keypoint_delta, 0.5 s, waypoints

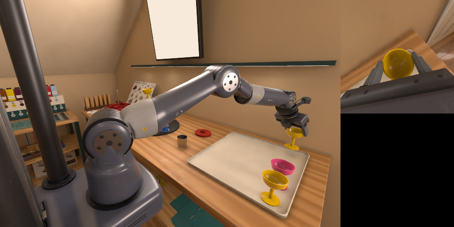R 595 309 672, 61 75 25, 39 0 -92, 70. Base. Camera 445, -1 30 95, 100 2 0

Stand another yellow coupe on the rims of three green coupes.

R353438593479501510497501533 B500500500
